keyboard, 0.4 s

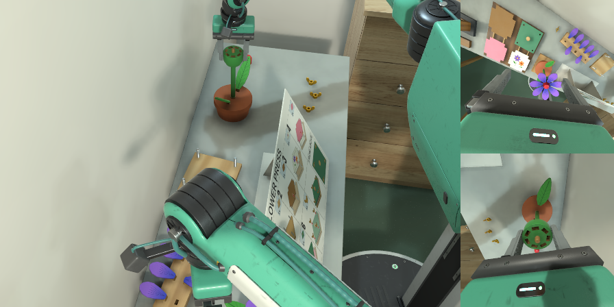R 12 919 1125, 0 100 0, -100 0 3, 57. L -26 679 311, 0 100 0, -13 0 99, 110. Base. Camera 1143, 0 77 64, 100 0 0

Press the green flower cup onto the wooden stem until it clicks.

R> z17
